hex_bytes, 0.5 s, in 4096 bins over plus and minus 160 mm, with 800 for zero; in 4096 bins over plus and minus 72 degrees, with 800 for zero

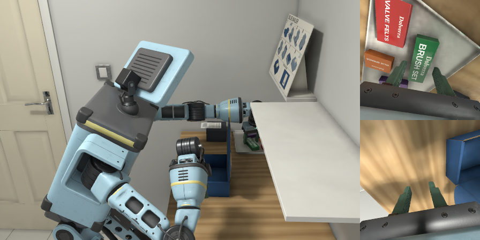R 64 730 1000, 27 95 16, 8 -19 98, 40. L 349 834 1571, -6 97 24, -97 0 -23, 59. Base. Camera 865, -2 41 91, 100 4 0

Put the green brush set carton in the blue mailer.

800800800800800800A2F8137FF8608008008007C8800800800
